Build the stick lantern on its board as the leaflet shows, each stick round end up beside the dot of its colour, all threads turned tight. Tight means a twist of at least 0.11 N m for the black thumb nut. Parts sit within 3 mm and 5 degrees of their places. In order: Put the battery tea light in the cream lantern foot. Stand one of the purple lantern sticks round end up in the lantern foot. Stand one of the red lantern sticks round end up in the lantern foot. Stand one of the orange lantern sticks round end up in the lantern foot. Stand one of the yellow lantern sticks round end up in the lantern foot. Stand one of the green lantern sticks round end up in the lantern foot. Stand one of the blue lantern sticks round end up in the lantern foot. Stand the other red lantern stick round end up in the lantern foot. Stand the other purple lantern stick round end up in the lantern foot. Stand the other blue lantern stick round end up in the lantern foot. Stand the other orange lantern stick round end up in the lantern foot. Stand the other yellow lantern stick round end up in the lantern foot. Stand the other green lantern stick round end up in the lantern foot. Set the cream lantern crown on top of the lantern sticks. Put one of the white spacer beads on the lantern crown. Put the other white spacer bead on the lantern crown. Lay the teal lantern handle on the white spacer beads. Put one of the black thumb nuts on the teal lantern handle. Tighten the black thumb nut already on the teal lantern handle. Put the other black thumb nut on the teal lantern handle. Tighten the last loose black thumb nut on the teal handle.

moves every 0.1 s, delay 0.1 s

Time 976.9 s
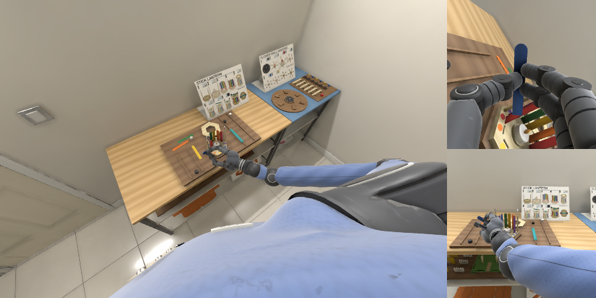C555 R481685375415511552530430565000t500490676i515508678m485508678e651630309 E480555

R524503519474522527500
R525503520476521528500
R525505521482518524500e491520478
R524507523488513518500
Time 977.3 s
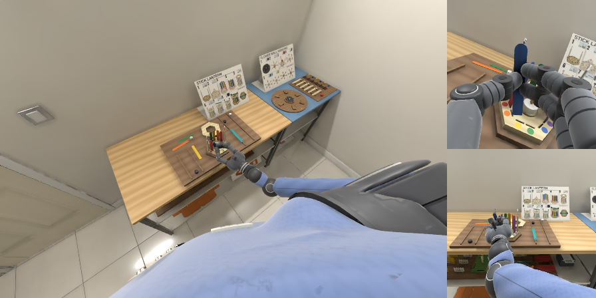C555 R492686384431504572570479568000t500490676i515508678m485508678e648640297 E480555

R517510519493508510500
R507511513497504504500
R501508506
R499503501
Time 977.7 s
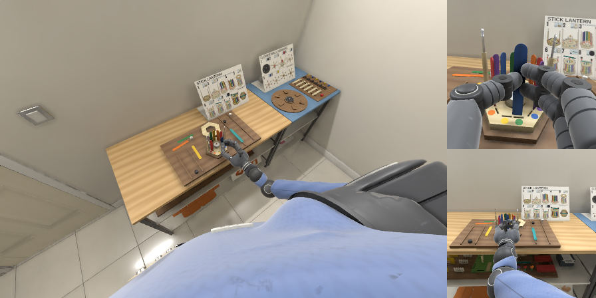C555 R500690393439502580580500561000t500490676i515508678m485508678e646643294 E480555

hold
hold
hold
R499499500
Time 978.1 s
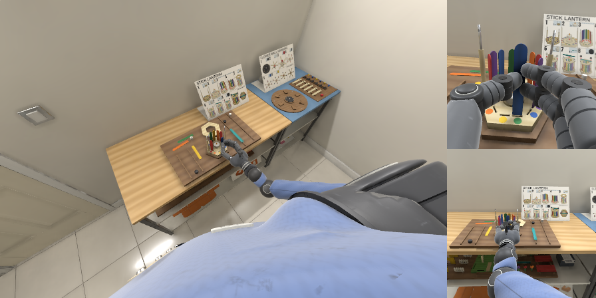C555 R500691394440502580580500560000t500490676i515508678m485508678e645644294 E480555

R498500501
R498501501
R499503499
R499504499
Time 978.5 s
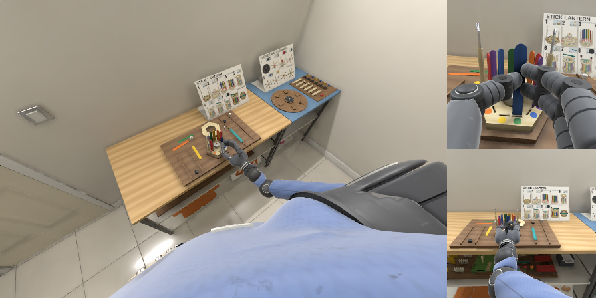C555 R500692394440502580580500560000t500490676i515508678m485508678e645645294 E480555

R499504499
R499504499
R500505498
R500505498
